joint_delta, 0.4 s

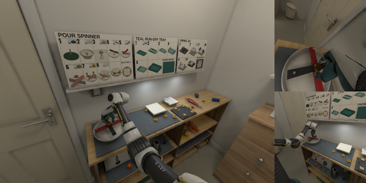R joints 53 11 70 37 -96 -44, 636 -238 104, 0 0 -100, 65 76 0, 20, tips 15 23 124, 15 71 125, 6 44 72, -10 40 66, -21 39 59. Torso joints 345. Base. Head -38 24. Camera 86 -61 618, 71 -56 -44, -61 -79 2

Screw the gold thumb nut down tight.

R521504464526481442501t500500500i500500500m500500503r500500500l501500500 B500500500
